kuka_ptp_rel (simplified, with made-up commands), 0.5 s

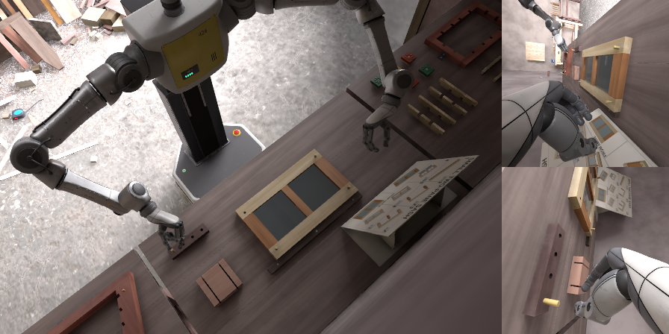R joints 11 88 -63 113 -53 -29 72, 509 -450 90, 63 -44 -65, 60 80 4, 10, tips 16 32 134, 16 69 135, 7 48 80, -11 43 71. L joints 71 70 -106 76 5 42 9, 719 335 175, 66 -24 -71, 34 94 0, 30, tips 15 -27 134, 25 -73 135, 6 -74 135, -11 -74 131. Torso joints 786. Base. Camera 1029 -380 1388, -40 23 -89, 62 78 -8

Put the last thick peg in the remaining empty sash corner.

R: PTP_REL {A1 -2.70, A2 -1.11, A3 1.20, A4 -2.64, A5 -4.39, A6 0.19, A7 3.65}
R: GRIP(10.0)
L: GRIP(30.7)
